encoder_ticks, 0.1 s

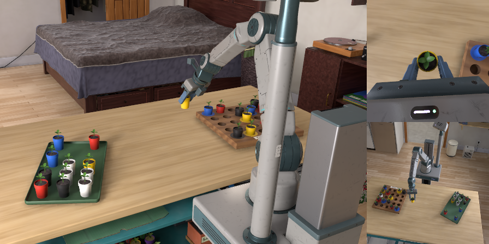R joints 23 30 20 100 14 20 -36, 690 -29 154, 54 18 -82, 29 -96 -1, 40. Torso joints 504. Base. Camera -780 771 779, 81 -44 -40, -46 -89 3
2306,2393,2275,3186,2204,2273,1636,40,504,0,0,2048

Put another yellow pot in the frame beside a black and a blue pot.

2327,2415,2235,3137,2215,2299,1628,1,503,0,0,2048
